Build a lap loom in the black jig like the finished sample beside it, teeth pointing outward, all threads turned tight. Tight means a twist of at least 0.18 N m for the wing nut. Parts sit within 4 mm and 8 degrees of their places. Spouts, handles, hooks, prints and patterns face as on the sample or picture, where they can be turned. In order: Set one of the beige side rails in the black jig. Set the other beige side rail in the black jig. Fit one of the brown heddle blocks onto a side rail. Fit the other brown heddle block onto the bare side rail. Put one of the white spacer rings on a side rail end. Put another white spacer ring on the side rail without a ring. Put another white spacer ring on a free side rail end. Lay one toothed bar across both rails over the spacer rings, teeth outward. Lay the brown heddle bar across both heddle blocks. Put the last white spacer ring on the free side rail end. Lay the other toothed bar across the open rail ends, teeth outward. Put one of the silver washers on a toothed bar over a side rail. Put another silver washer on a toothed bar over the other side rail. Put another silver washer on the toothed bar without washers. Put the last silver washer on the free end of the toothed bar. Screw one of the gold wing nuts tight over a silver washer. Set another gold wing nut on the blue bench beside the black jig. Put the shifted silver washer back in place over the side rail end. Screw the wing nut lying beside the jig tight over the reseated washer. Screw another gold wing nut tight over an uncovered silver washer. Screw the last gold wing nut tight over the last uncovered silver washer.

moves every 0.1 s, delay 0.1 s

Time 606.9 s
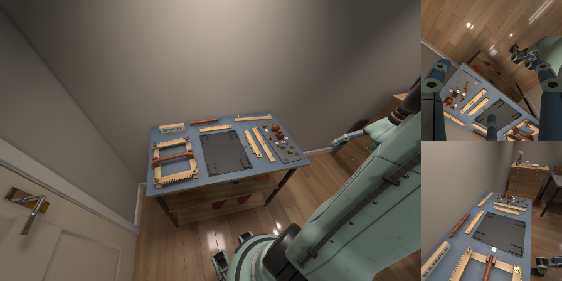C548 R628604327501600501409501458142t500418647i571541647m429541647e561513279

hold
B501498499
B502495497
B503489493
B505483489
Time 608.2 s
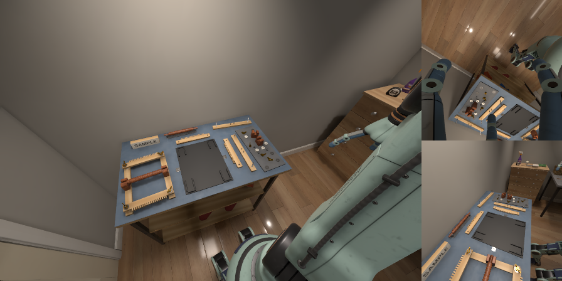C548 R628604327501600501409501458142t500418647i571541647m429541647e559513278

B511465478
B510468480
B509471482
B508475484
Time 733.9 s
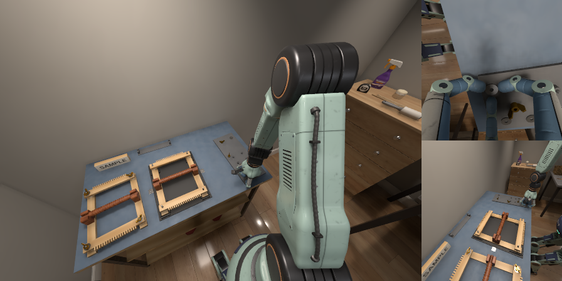C548 R547677343500600501520499598023t500481632i517510632m483510632e542532316

Rt500503500i496498500m504498500
Rt500504500i496498500m504498500
Rt500504500i496498500m504498500
Rt500500499i499499499m501499499
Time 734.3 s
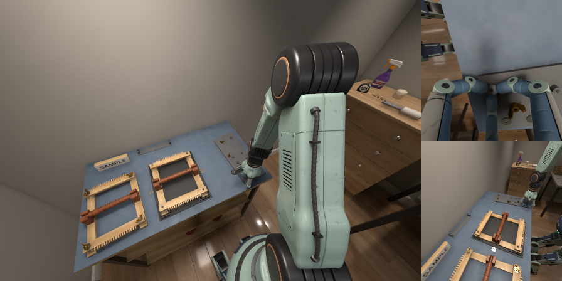C548 R547677343500600501520499598016t500484633i513508633m486508633e542532316

Rt500502498i496497497m504497497
Ri495497496m505497496
R500500500t500503498
R500497500
R500493500
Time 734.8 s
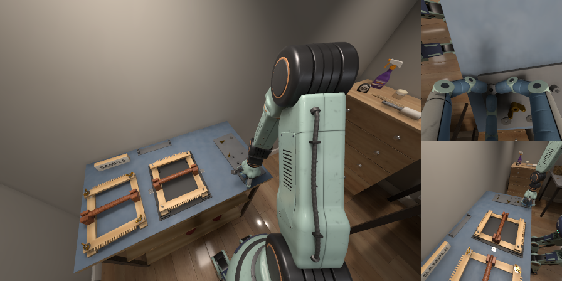C548 R547677343500600501520499598016t500483632i513507633m487507632e542532315

R500485500
R500478500
R498472500
R493469501
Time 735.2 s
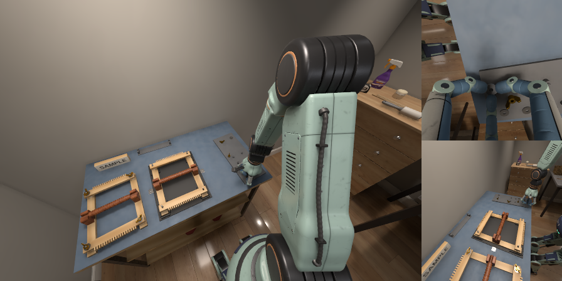C548 R547671343500600502520498598016t500483632i513507633m487507632e542527310

R481471502
R468477504
R457484505
R450491506
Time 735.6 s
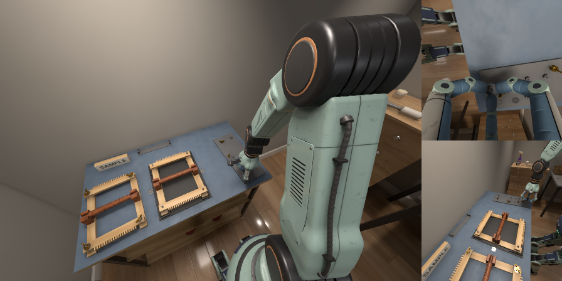C548 R539659344500600502520498598016t500483632i513507633m487507632e539521300

R448496507
R447499507
R448500506
R448500506
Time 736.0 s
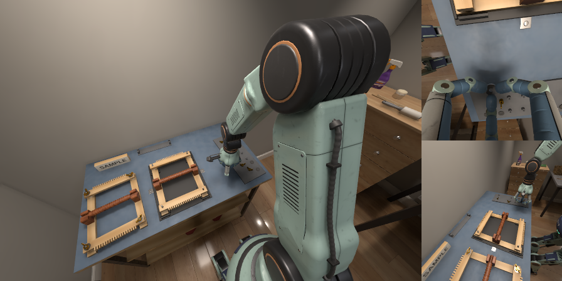C548 R517656347500600501520499598016t500483632i513507633m487507632e530522299

R448500506
R447500507
R447500506
R448500506
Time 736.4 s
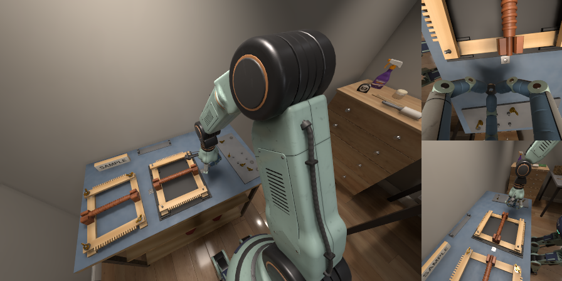C548 R494656349500600501520499598016t500483632i513507633m487507632e521526301

R448500506
R448501506
R448501506
R447500506
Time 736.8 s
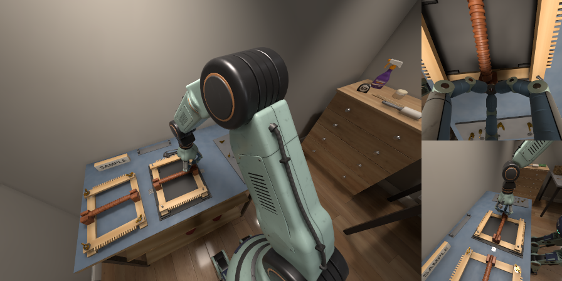C548 R471656352500600501520499598016t500483632i513507633m487507632e510532304

R448500506
R448500506
R447500506
R447500506
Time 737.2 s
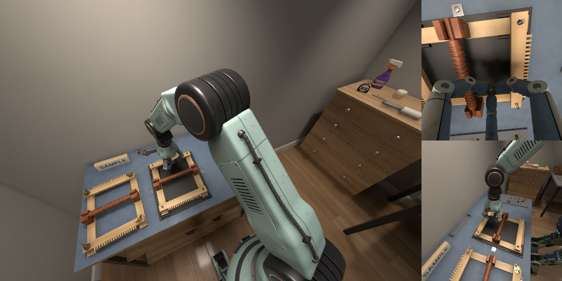C548 R448656354500600501520499598016t500483632i513507632m487507632e499541306

R452502506
R458505506
R470508504
R484510502
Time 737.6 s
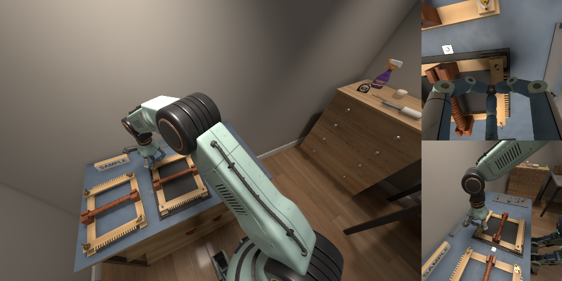C548 R427656357500600501520499598016t500483632i513507632m487507632e487554308

R494507500
R499503500
R500501500
hold
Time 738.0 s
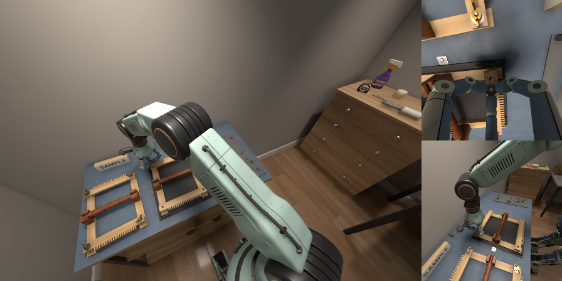C548 R423659357499600501520499598016t500483632i513507632m487507632e484558308

hold
R500505501
R500509501499499500500
R500510501
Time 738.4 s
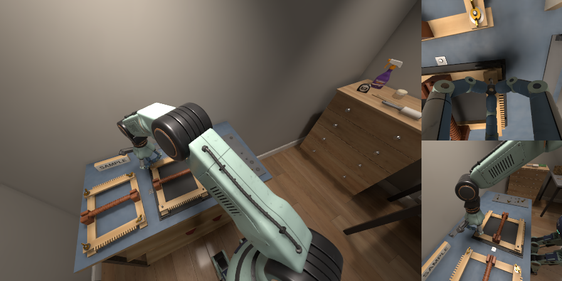C548 R423661358499600501520499598016t500483632i513507632m487507632e484559309

R500507500500500500500
R500507500
R500506500
R500504500
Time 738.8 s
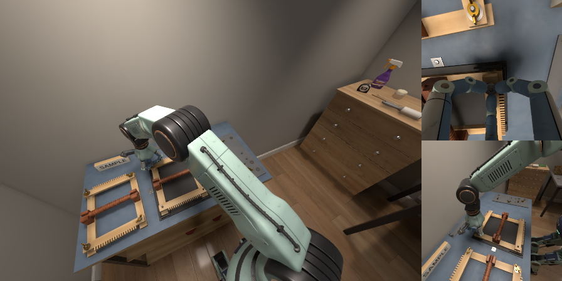C548 R423664358499600500519500598016t500483632i513507632m487507632e483561310

hold
hold
hold
R500503500
R500506500
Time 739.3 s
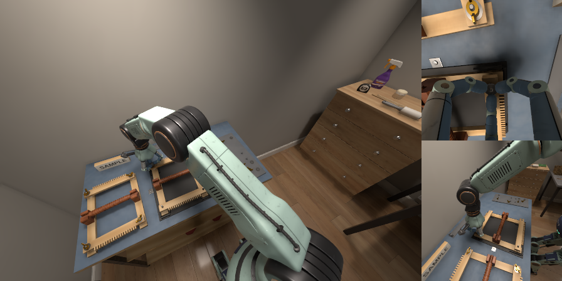C548 R423665358499600500519500598016t500483632i513507632m487507632e483561310

R500507500
R500506500
hold
hold
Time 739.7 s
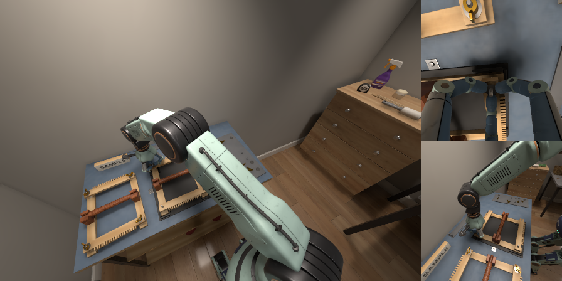C548 R423667358499600500519500598016t500483632i513507632m487507632e483563310

hold
Rt500501499i498499499m502499499
Rt500500501i499500500m501500500
Rt500498500i502501500m498501500
Rt500495500i504502500m496502500
Rt500491500i508505500m492505500
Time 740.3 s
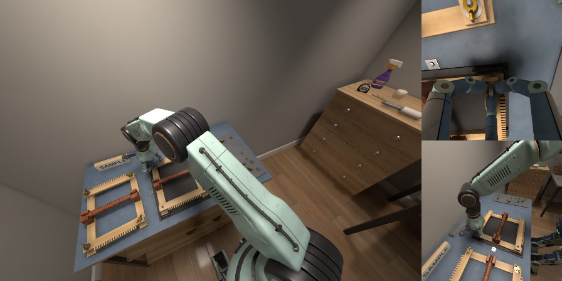C548 R423667358499600500519500598017t500482632i514508632m486508632e483563310

Rt500491500
Ri504503500m494504500
Rt500496500i502501500
R500496500
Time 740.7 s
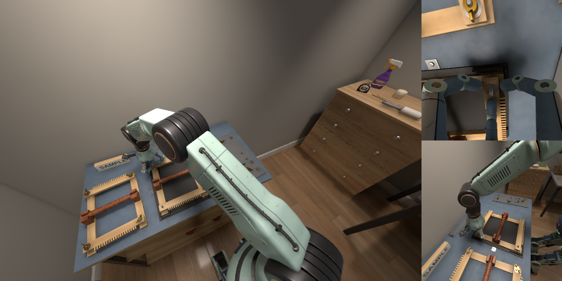C548 R423668358499600500519500598034t500473632i520512632m479512632e483563310

R500489500t500498500m500500501
R503482502
R508479505t500502500m500500501
R519481510t500505500i497498499m503499499
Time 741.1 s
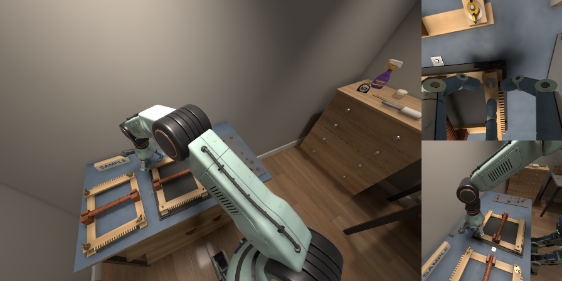C548 R424662358499600501519500598036t500471632i521512632m478512633e484560310

R531486516i500500501m501500499
R541492522t500502500i497499499m503498499
R545497524i501501500m500500501
R547499524
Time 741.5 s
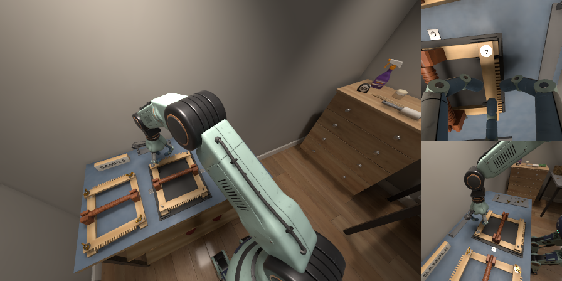C548 R438657366499600500519500598031t500476632i519511632m480512632e491553312

R547499525m499501500
R547500525
R547500525
R547500524
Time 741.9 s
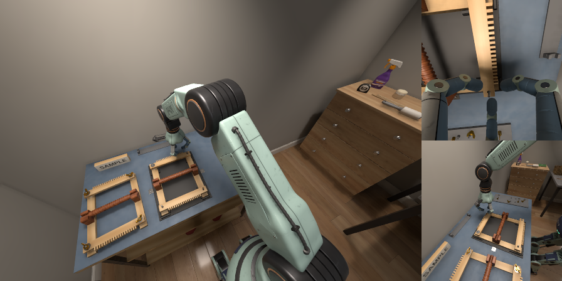C548 R459657376499600500519500598032t500476632i521512632m479512632e502549316

R547500524
R546500525
R547500525
R547500525
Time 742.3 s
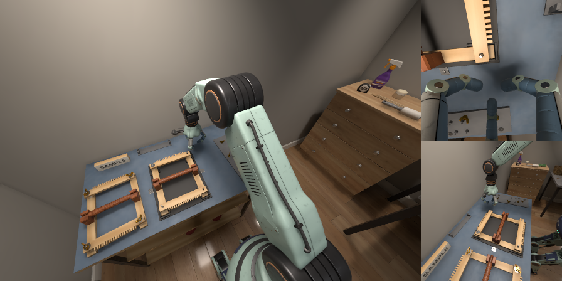C548 R479657387499600500519500598032t500475632i521512632m479512632e511547321

R546500525
R547500525
R547500525
R547500525
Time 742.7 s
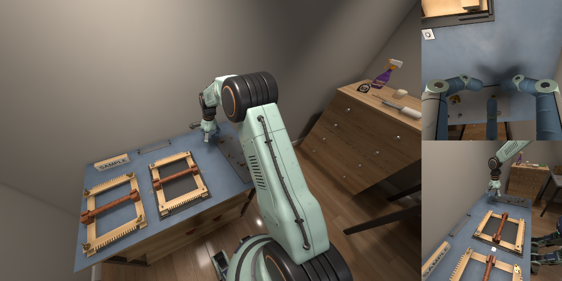C548 R499657398499600501519500598032t500475632i521512632m479512632e521549326

R547501525
R547503525
R546506524
R542512522
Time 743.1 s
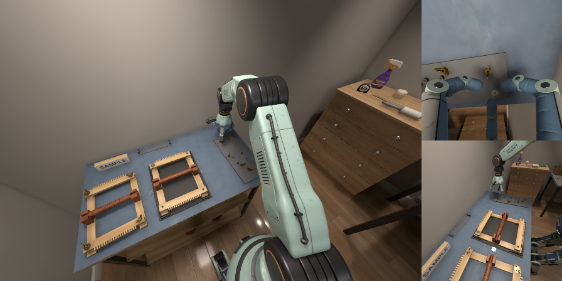C548 R520658409499600500519500598032t500475632i521512632m479512632e530553332

R534519518
R522522512
R511521506
R503515502
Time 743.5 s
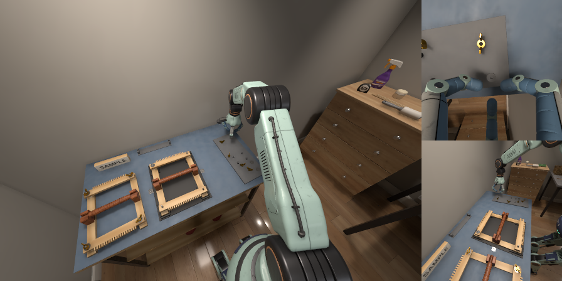C548 R532665415500600500519500598032t500475632i521512632m479512632e537562338

R500507500
hold
hold
R500505499
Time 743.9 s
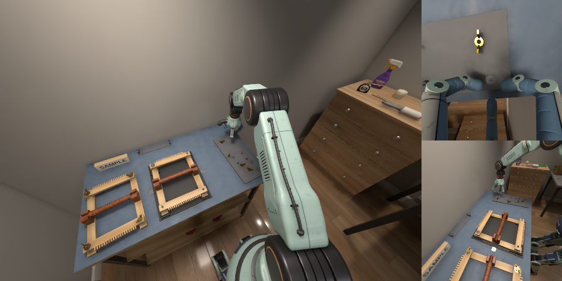C548 R533668415500600501519499598032t500475632i521512632m479512632e538564339

R500511498
R500514499
R500515500
R500513500
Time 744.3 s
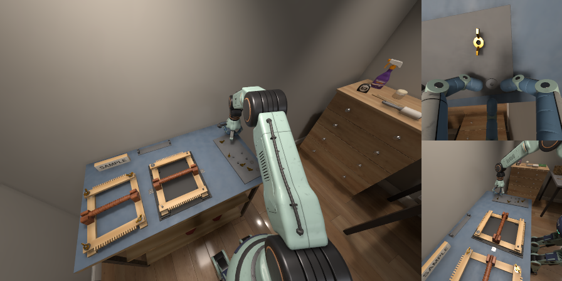C548 R533673415500600501519499598032t500475632i521512632m479512632e537566340

R500511499
R500505500
hold
R500501500i500500501m500500501
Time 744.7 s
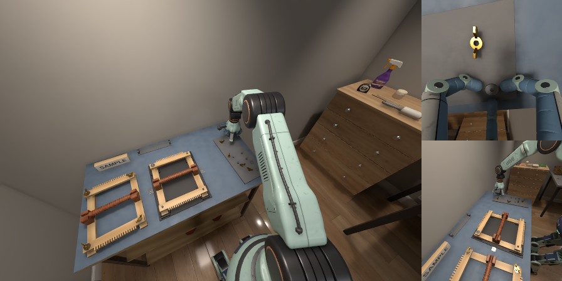C548 R533676415500600501519499598032t500475632i520512632m479512632e537568341

Rt500501501
Rt500505501i496498501m504498501
hold
Rt500505500i496497500m504497500
Rt500504500i495497500m505497500
Rt500504500
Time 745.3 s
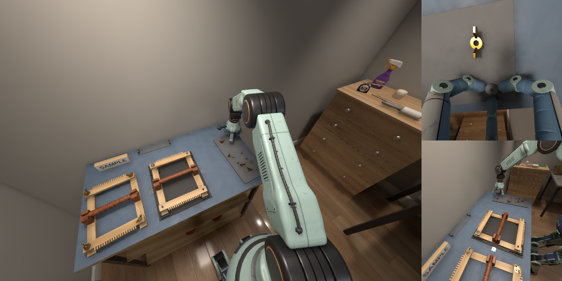C548 R533676415500600501519499598024t500481633i517510633m483510633e537568341

Ri496497500m504497500
Rt500504500i495497500m505497500
Rt500504500
Rt500500499i499500499m501500499
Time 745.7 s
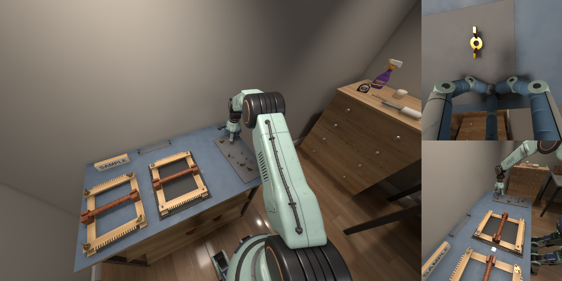C548 R533676415500600501519499598016t500484633i513507633m486508633e537568341

Rt500502498i496498497m504498497
R500502500t500503497i495497496m505497496
R500498500
R500493500
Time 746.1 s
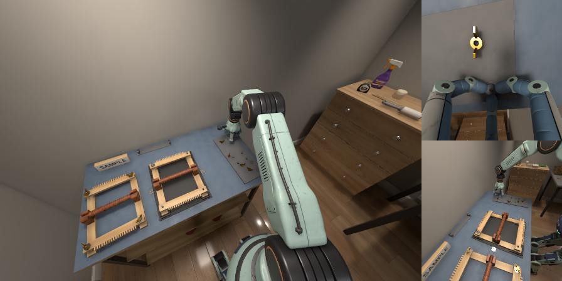C548 R533676415500600501519499598016t500484633i513507633m486508633e537568341

R500486500
R500479500
R499472499
R495468497
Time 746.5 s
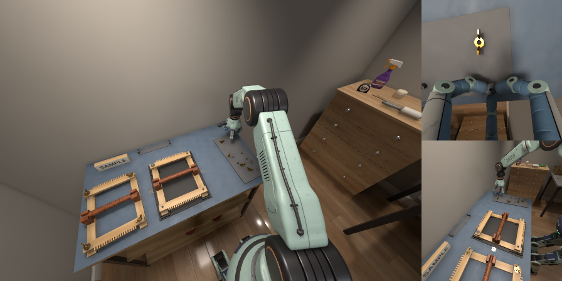C548 R533669415500600501519499598016t500484633i513507633m486508633e537565339

R484471491
R473476485
R464484480
R458490476
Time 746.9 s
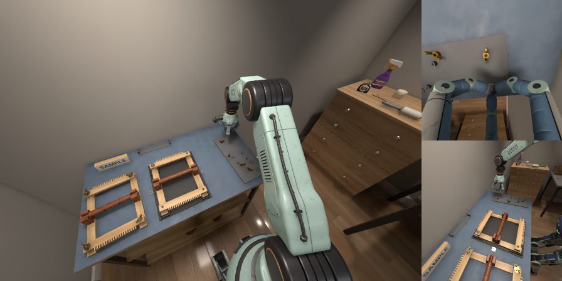C548 R524657410500600501519499598016t500484633i513507633m486508633e534556334

R455495474
R454498474
R455500475
R455500474
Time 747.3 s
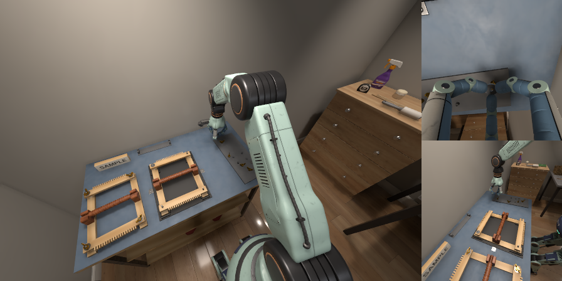C548 R505656399500600501519499598016t500484633i513507633m486508633e526549328

R456500475
R456500475
R455500474
R456500475
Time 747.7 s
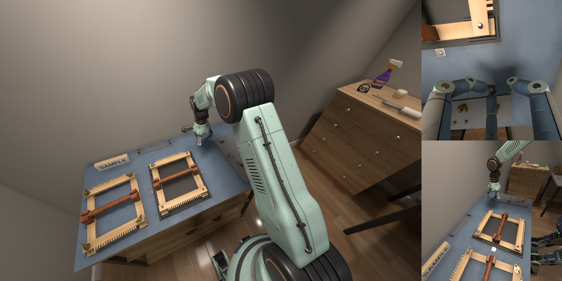C548 R486656388500600501519499598016t500484633i513507633m486508633e517546322

R458502476
R463504479
R475508486
R486510493
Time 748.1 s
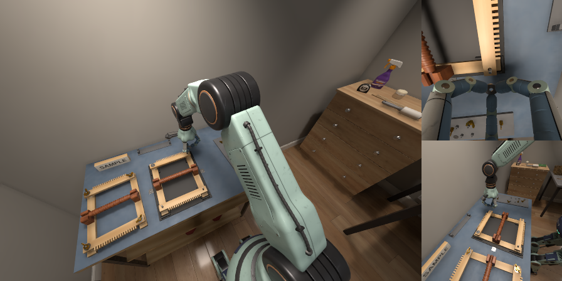C548 R469657378500600501519499598016t500484633i513507633m486508633e508545318

R495507497
R499503499
hold
hold
R500504500
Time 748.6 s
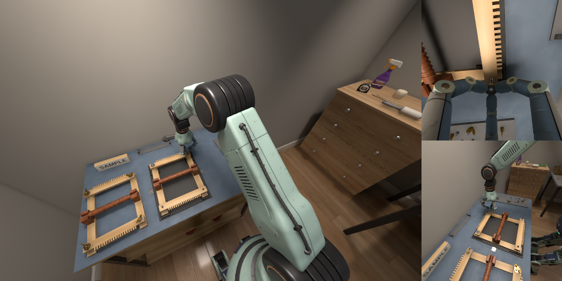C548 R466659377500600501519499598016t500484633i513507633m486508633e506547318

R500509500
R500510501
R500508501
R500507500
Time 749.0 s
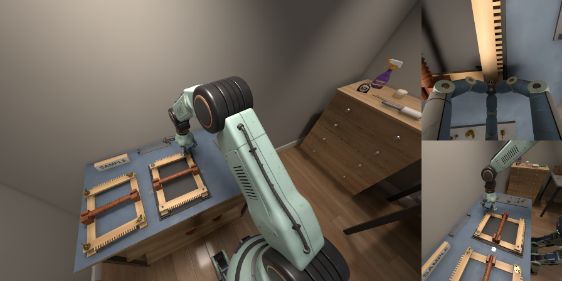C548 R466662377500600500519500598016t500484633i513507633m486508633e505549319

R500506500
R500503500
R500501500
hold
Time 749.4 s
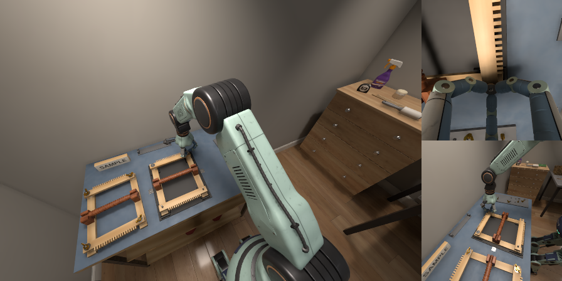C548 R466665377500600501519500598016t500484633i513507633m486508633e505550319

hold
R500503500
R500506500
R500507500
R500506500
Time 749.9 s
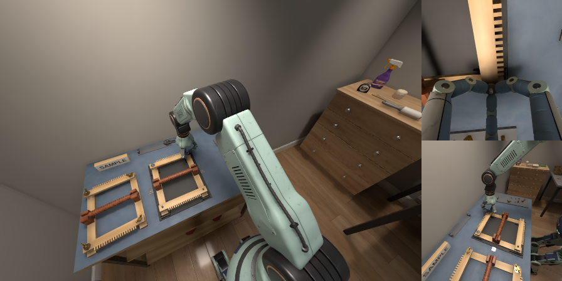C548 R466666377500600500519500598016t500484633i513507633m486508633e505551320

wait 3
Rt500502499i496498498m504498498
Rt500501499i499499499m501499499
Rt500499500i501501500m499501500
Rt500496500i503502500m497502500
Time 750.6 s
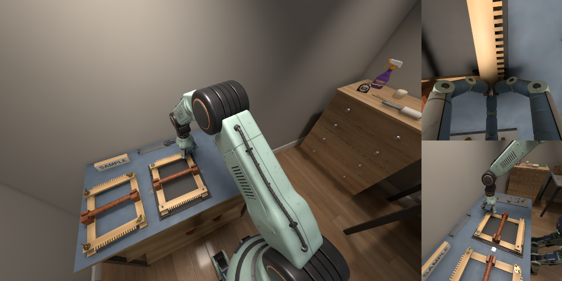C548 R466667377500600501519500598016t500483633i513507633m486508633e504551320

Rt500494500i505503500m495503500
Rt500493501i507504500m493504500
Rt500495500m495503500
hold
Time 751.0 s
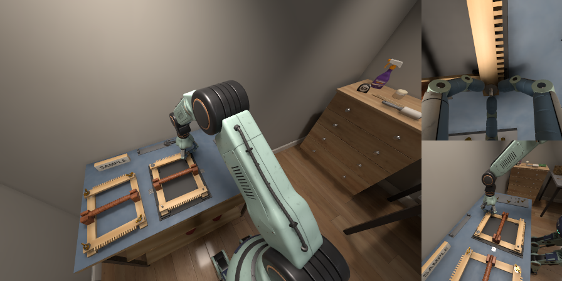C548 R466667377500600501519500598028t500478633i519511633m481511633e504551320

Rt500498500
hold
R500499500
R500493500
R501486500t500501500
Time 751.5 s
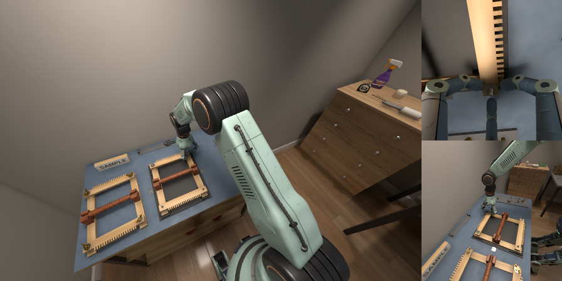C548 R466667377500600500519500598033t500475633i521512633m479512633e504551320

R506480499
R513478497500499500500
R527482494500498500500
R540489492500498500500
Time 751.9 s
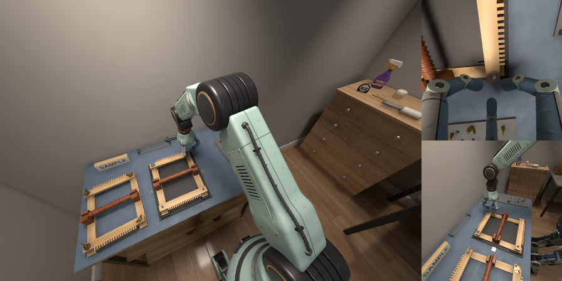C548 R470659376499600501518499598032t500476633i521512633m479512633e507546318

R548494490500497500500
R551498489500497500500
R551500489500497499500
R551500489499497499500
